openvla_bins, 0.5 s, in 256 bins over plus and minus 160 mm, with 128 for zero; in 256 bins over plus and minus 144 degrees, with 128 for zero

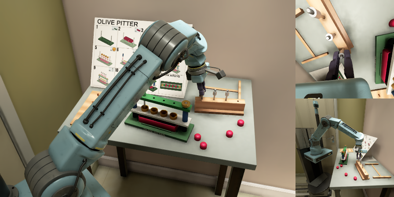R 208 -27 1068, 27 82 50, -43 57 -70, 13. Base. Camera 736, -3 -79 -62

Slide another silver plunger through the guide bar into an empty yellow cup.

125 96 101 128 128 128 35 128 128 128
